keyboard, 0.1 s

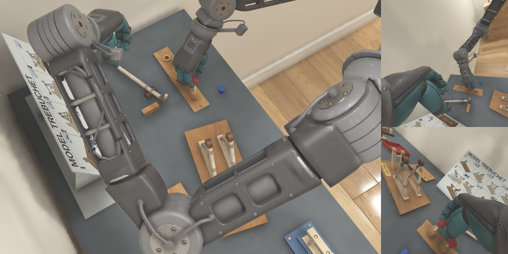R -30 1007 671, 1 100 0, -70 1 -72, 10, tips 15 33 124, 24 60 125, 6 57 125, -10 40 64. L -171 727 548, 4 100 4, -23 4 -97, 26, tips 15 -26 124, 24 -68 126, 7 -67 126, -10 -40 66. Base. Camera 1108, -3 89 46, 100 4 0

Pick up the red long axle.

R> r4 x10 L> a1 r2 w7 k1 q6 x1
